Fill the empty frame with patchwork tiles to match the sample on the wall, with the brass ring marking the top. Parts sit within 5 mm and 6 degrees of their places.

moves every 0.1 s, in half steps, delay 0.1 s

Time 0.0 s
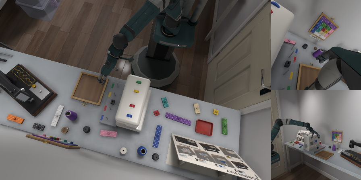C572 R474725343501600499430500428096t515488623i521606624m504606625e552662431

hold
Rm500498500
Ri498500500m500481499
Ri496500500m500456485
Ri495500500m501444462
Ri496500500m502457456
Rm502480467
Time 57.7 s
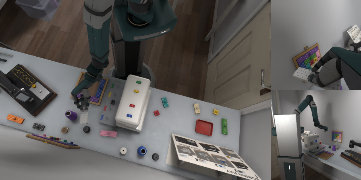C572 R448700291513559420401500483003t515533624i516557625m507545563e483587360

R500500500500500500500
B500500502
B500500509
B500500519
B500500529
R502498500 B500500538
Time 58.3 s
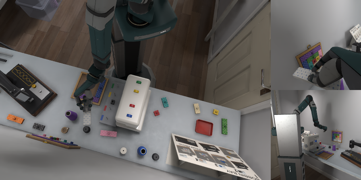C572 R454700288517559421402500479003t515533624i516557625m507545563e486587359

B499500548
R502500500 B499500556
B500500563
R502500500 B500500569
B499500575
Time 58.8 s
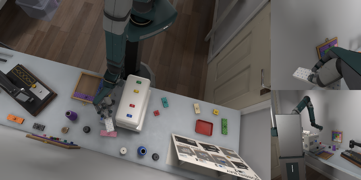C572 R484700280533559426409500459003t515533624i516557625m507545563e500587355

R500500500500500500500 B499500578
R500498502 B500500581
B500500583
B499500584
Rt502510497i501492498 B499500583
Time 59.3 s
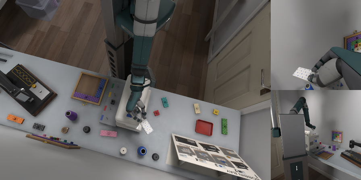C572 R527700279554559440425500434003t515533624i516557625m507545563e519587356

B499500581
R500500500 B500500578
B500500573
B500500567
B499500561
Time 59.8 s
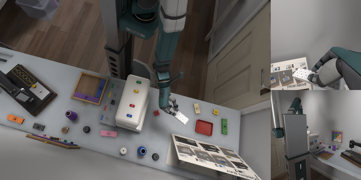C572 R565700289568559456446500416002t516534624i516558626m507545563e537587361

R498500500 B499500554
B500500546
B500500536
B500500526
R500500498 B500500517
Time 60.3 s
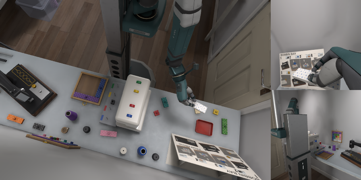C572 R584700299574559468460500408002t516534624i516558626m507545563e545587366

R498498498
B497500501
B491500499
B484500499
B477500499
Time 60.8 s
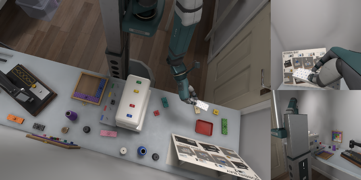C572 R583700301574559468461500408002t516534624i516558626m507545563e543587368

B471500499
R498500500 B465500500
Rt500508498 B460500500
B455500500
B449500500
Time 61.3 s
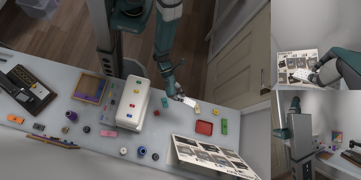C572 R564700306574559468461500408003t515534624i516558626m507545563e524587372

B444500500
B439500499
B436500499
B433500500
B430500500
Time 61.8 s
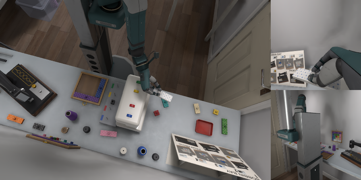C572 R533700313574559468461500408003t515534624i516558626m507545563e493587380

B427500500
B426500499
B425500500
B424500500
B424500500
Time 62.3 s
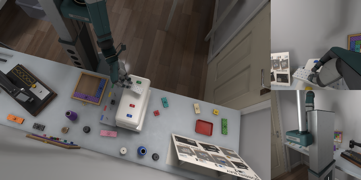C572 R495700323574559468461500408003t515534624i516558626m507545563e455587390

B425500499
B426500499
B428500500
B431500500
B433500500
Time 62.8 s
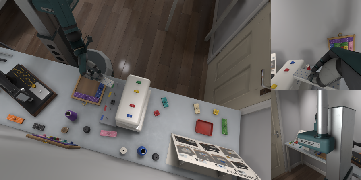C572 R457700332574559468461500408003t515534624i516558626m507545563e418587399

B436500500
B440500500
B445500499
B450500499
B455500500
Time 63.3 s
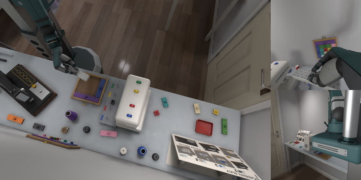C572 R427700340574559468460500408003t515534624i516558626m507545563e388587407

B460500500
B466500500
B472500500
B478500500
B485500500
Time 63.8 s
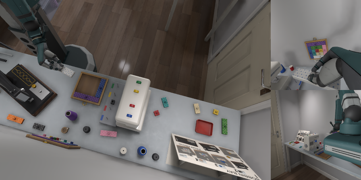C572 R411700344574559468460500408003t515534624i516558626m507545563e372587411

B492500500
hold
hold
hold
hold
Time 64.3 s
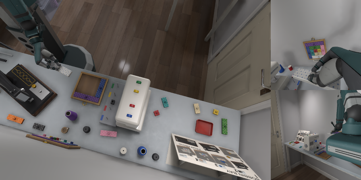C572 R409700345574559468460500408003t515534624i516558626m507545563e370587411

R506518507500498500500
R515540511500496500500
R524560515500494500500
R529574520500492498500
R533588527500492498500
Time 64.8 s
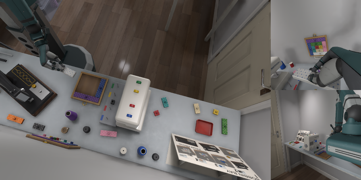C572 R413711348575559471464500407003t515534624i516558626m507545563e376596404

R535598529500490498500
R538602530500490498500
R537604528500490498500
R538604530500490498500
R538604530500490498500
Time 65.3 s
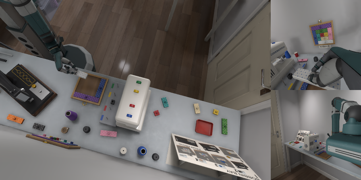C572 R423738355579557477472500404003t515534624i516558626m507545563e389622394

R535600529500490498500
R533598527500490500500
R530590524500492500500
R525580519500494500500
R518568514500496500500
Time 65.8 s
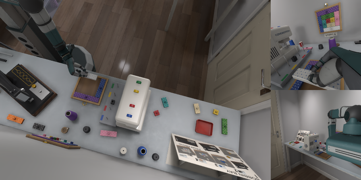C572 R432763362581557483480500402003t515534624i516558626m507545563e397648394

R510556510500496500500
R505544505
R500532502
R500516500
hold
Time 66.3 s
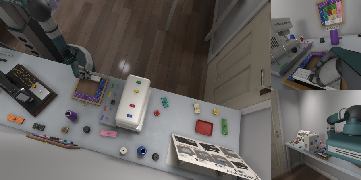C572 R433773364581557485482500402003t515534624i516558626m507545563e398658395

hold
hold
R500502500
R500504500502500500500
R500510500
R498514500
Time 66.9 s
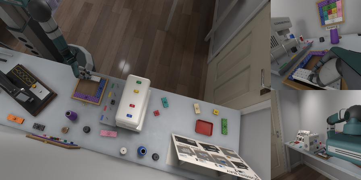C572 R433774364581557485482500402003t515534624i516558626m507545563e398659395

R498518500
R500518500
R500512500
R500504502
R501500504502500498500
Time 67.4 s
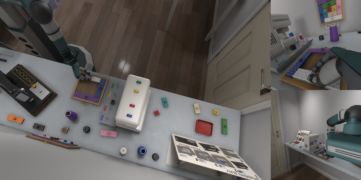C572 R433778364581557485482500402003t515534624i516558626m507545563e398662395

R501500504
hold
hold
Rt501506498i501493497
Rt500502499i500498499
Rt500499500i500501500
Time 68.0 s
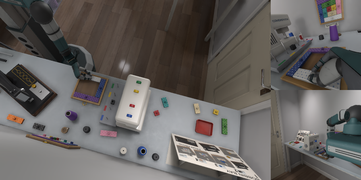C572 R434778364582556485481501402003t515534624i516558626m507545563e398663396

Rt500497500i499503500
Rt500495500i499505500
Rt500492500i499510500m500501503
Rt500496500i499507500m500499504
Ri500504500m499499508
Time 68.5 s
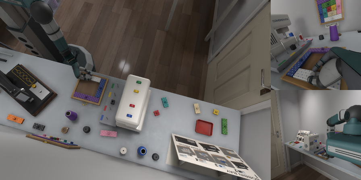C572 R434778364582556485481501402013t515527624i515565626m507545564e398663396

Rm499500505
Rm499501504
R500498502i500499500m500500502
R502484508500498500500m500500502
R508466519500496500500m500500502
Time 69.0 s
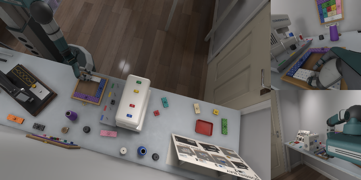C572 R434777365582556485482501402014t515527624i515567626m506544571e399661396

R517456537500492500500m500500502
R527452555500488500500m500500502
R535454572500482502500
R542456585498478502500m500500501
R546460592500476502500
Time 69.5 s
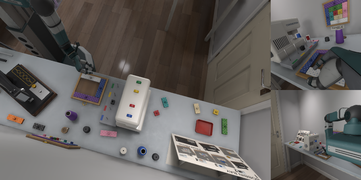C572 R439766378582557494492501400014t515527624i515567626m506544573e407650402

R546464596500474502500
R545468599500474502500
R543470601498472502500
R543472601499472504500
R544474603499472504500
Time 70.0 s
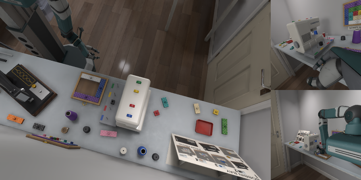C572 R450757403579560512515500401014t515527624i515567626m506544574e418641417

R542474603499472504500
R540476604499472504500
R540478604499470504500
R542478605498470502500
R540478606498470502500
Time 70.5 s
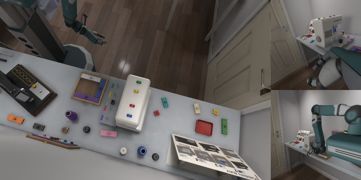C572 R461751430571563531540500408014t515527624i515567626m506544574e426633436

R538478606499472504500
R538478604498472502500
R538478604498472502500
R538480602498474502500
R534480597498476502500
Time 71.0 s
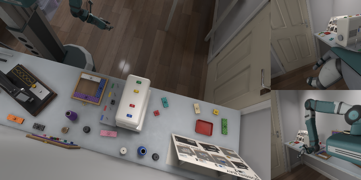C572 R470745457560566546562500421014t515527624i515567626m506544574e428625455

R530484588500480500500
R527488576500482500500
R522494563500486500500
R517498549500490500500
R511500528500494500500
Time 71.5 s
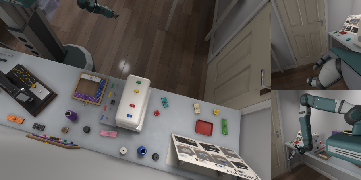C572 R477742477551566555573500432014t515527624i515567626m506544574e427622466

hold
hold
hold
B501500497
B503500488
